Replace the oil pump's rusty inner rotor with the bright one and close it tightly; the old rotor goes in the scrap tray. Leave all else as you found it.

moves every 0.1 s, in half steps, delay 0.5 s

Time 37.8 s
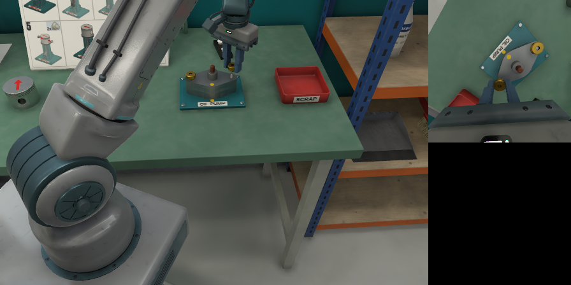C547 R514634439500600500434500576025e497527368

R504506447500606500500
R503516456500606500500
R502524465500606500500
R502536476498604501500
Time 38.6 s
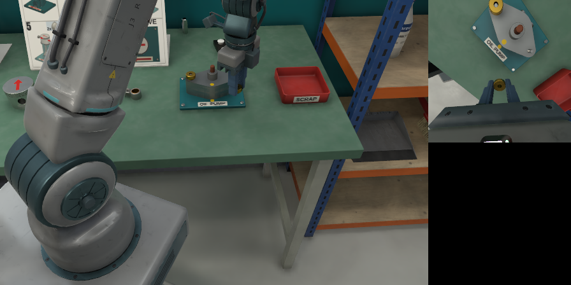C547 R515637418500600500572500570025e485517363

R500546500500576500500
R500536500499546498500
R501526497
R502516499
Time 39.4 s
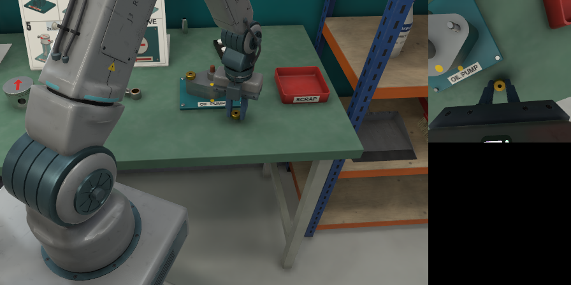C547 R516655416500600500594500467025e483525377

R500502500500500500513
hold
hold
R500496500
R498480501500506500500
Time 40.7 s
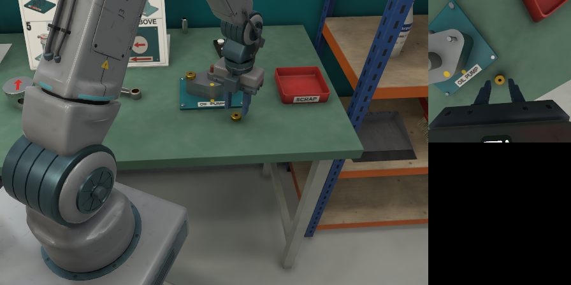C547 R516644416500600500577500436042e476519374

R455480540500610500503
R447492547500610500500
R440498551500612500496
R437500555502612499500
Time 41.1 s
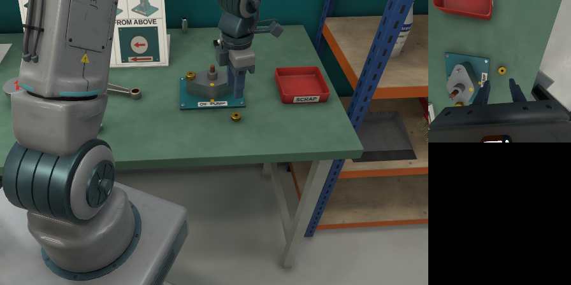C547 R512632419500600500510500401042e465516373

R439500554502612499500
R442504551500612500500
R445506548500608500500
R455514540500598500500
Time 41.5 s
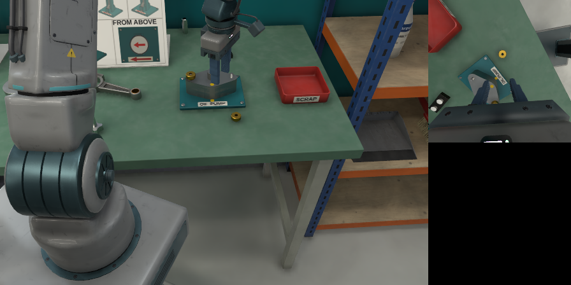C547 R502629428500600500437500422041e453517378

R469518526502580499504
R486514514500548500500
R495504504500518500497
R500500500
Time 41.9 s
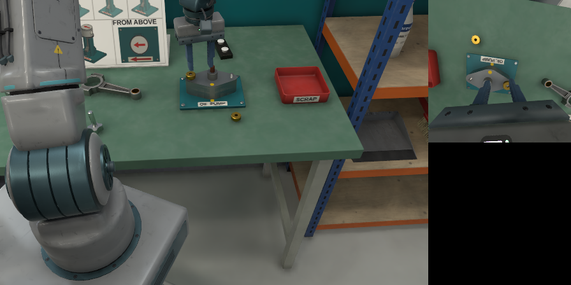C547 R490630439500600500401500489041e440523384

hold
hold
hold
R500516500500504500497
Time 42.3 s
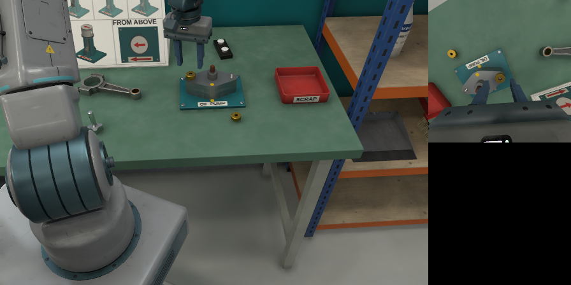C547 R485632442500600500404500527043e434527388

R500530500500508500496
R501536502500508500500
R500532500
R500528500500502500500
R500526500
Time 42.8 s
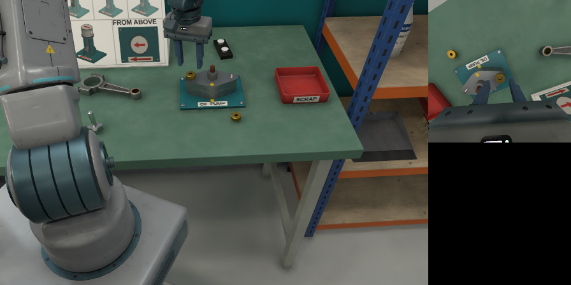C547 R485632442500600500404500527039e434528388

R500516500
hold
hold
R500500500502500499462
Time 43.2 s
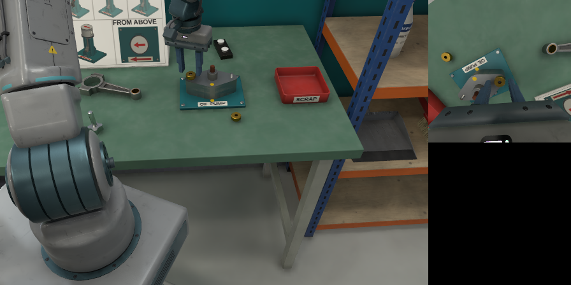C547 R485639443500600500405500531038e434531391

hold
hold
hold
hold
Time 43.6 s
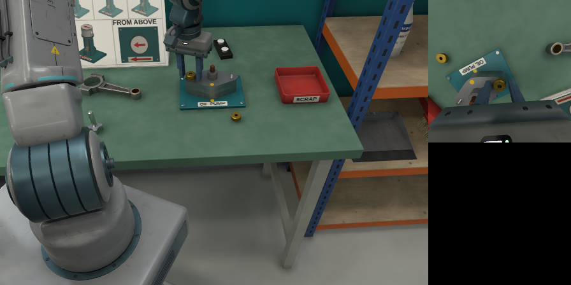C547 R485642443500600500405500532038e434532392

hold
R502500499498456501500
R502500499498412501500
R502500499500388500500
R500500500500386500500e534482488
R500500500500386500500
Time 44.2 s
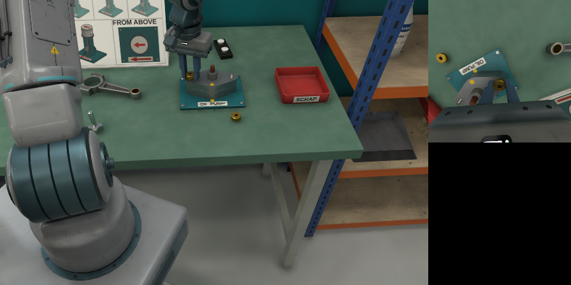C547 R485642443500600500405500532024e434532392

R500500500500386500500
R500500500498386501500
R500500500498386501500
R500500500500386500500
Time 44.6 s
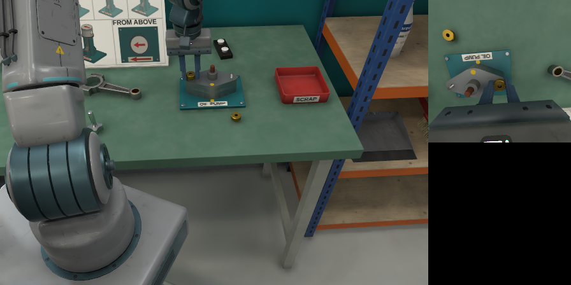C547 R485642443500600500401500483024e439529390

R500500500500386500500
R499500498498386501500
R499500498498386501500
R499500498498386501500
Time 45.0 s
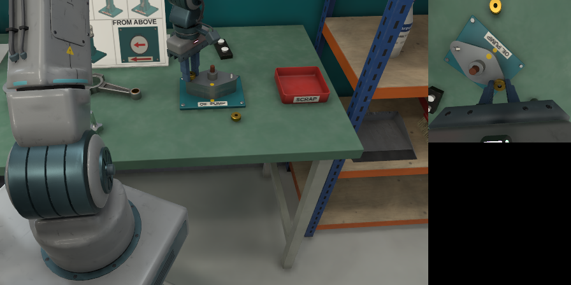C547 R485642443500600500453500412024e449525387

R499500498498386501500
R499500498498388501500
R499500498498388501500
R499500498498386501500
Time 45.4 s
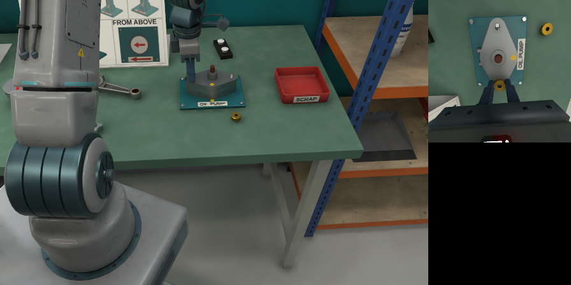C547 R486642443501600500522500402024e455524385

R499500498500386500500
R499500498500386500500
R499500498500386500500
R499500498500386500500
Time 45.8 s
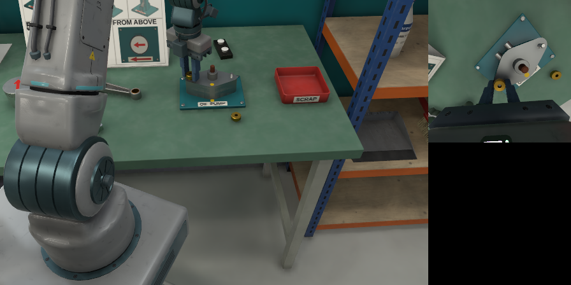C547 R486642443500600500590500456024e465523382

R499500498500386500500
R499500498500386500500
R499500498500388500500
R499500498500388500500e531506491
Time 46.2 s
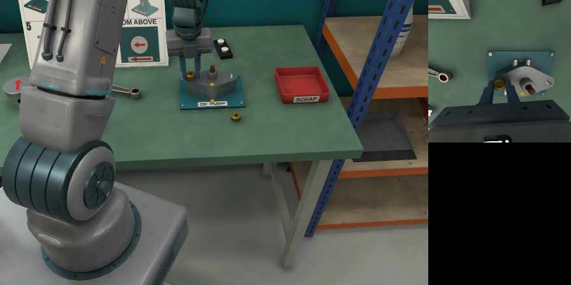C547 R486642443500600500594500535024e472523380

R499500498500386500500
R499500498500386500500
R499500498500386500500
R499500498500386500500
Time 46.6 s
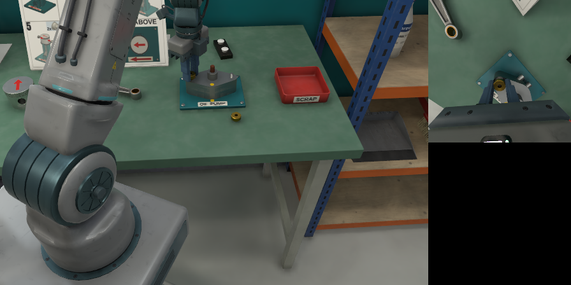C547 R486642442500600500539500592024e480524378

R499500498500386500500
R499498498500386500500
R499498498501394502500
R499498498501432502500
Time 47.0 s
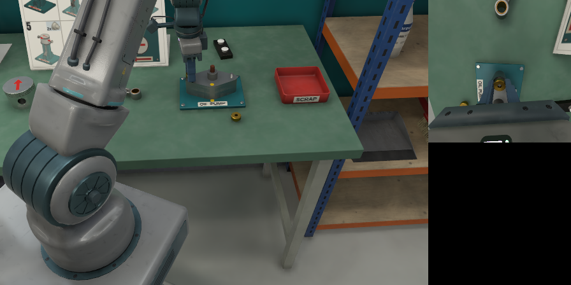C547 R486642442500600500461500592024e487526376

R499498498500472500500
R499498498500496500500
hold
R499498498500502500515
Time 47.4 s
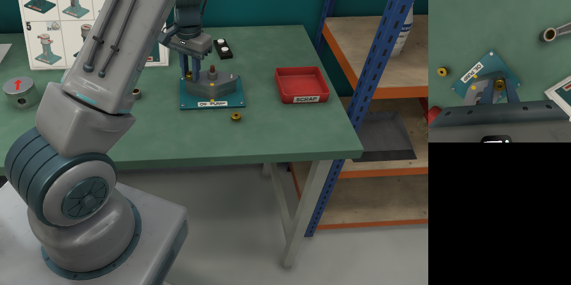C547 R486642442501600500411501545024e493529374

R499498498500502500514
hold
hold
R500502500500508500500
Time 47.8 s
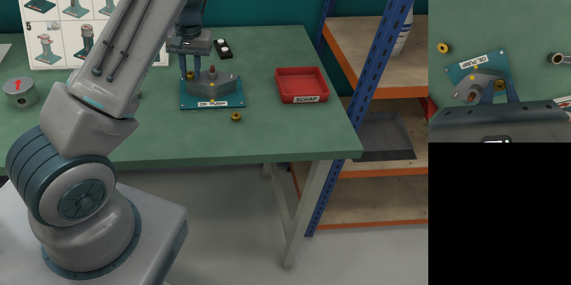C547 R486642442500600500401500515024e497530374

R500502500500544500500
R498500501500584500500
R498498501500608500500
R500500500498614501500
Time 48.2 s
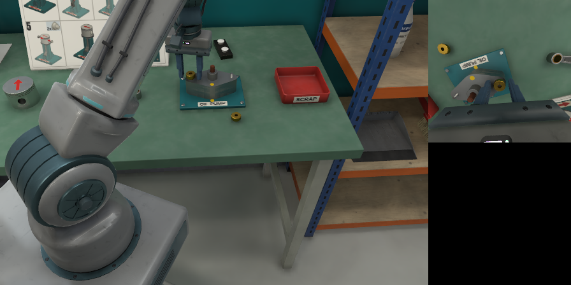C547 R486641442500600500401500516038e497530373

R500500500500614500500
R500500500500614500500
R500498500500614500500
R502500499500614500500
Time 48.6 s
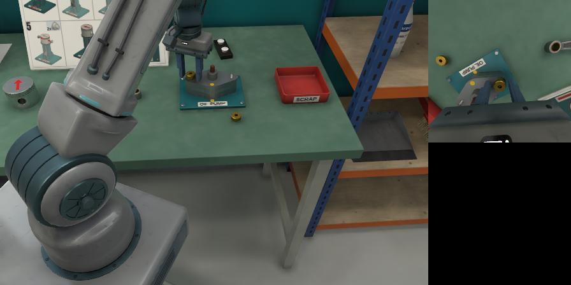C547 R486642442500600500415500552038e491528375

R500500500500614500500
R500500500500614500500
R500500500498614501500
R500500500498614501500
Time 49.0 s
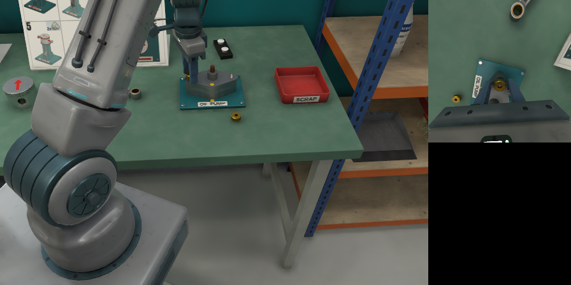C547 R486642442500600500469500595038e485525376

R500500500500612500500
R502500499500612500500
R502500499500614500500
R500500500500614500500
